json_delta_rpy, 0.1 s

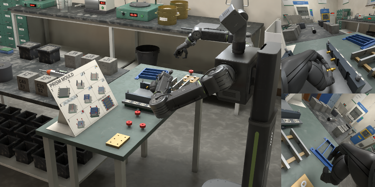R 533 -405 955, 0 0 -100, 97 26 0, 11, tips 14 23 91, 14 56 91, 6 37 63, -8 34 56, -18 32 50. L 518 -46 870, -1 -60 -80, -100 1 0, 0, tips 15 -29 90, 16 -45 92, 6 -38 53, -8 -36 47, -18 -35 43. Base. Camera -427 1887 1815, 44 -80 -41, -88 -48 -1

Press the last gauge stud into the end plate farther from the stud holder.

{"right": {"grip": 0.14}, "left": {"position": {"x": 0.0, "y": -1.9, "z": -2.9}}}
